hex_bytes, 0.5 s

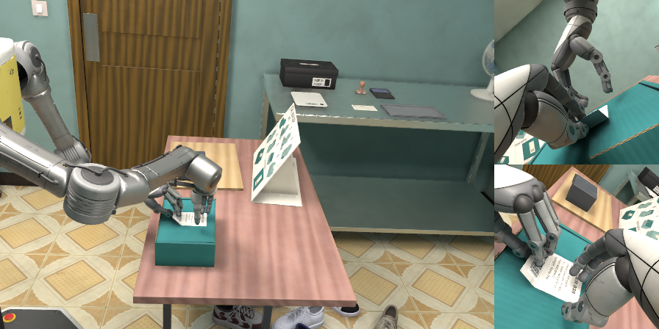R -86 798 1216, -5 100 0, 4 0 100, 40, tips 14 23 134, 25 78 136, 6 79 136, -11 79 131. L -156 814 1242, 70 71 4, -71 70 -8, 0, tips 17 -42 134, 25 -54 135, 6 -55 135, -12 -55 131. Base. Camera 922, 4 45 89, 100 -8 0

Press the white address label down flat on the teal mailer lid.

80C8349568E87E780B9F58008008008008008008008008008008008007F87FC7F3800800800FFF7F986081D8097D68157F97F380D800800800800800800
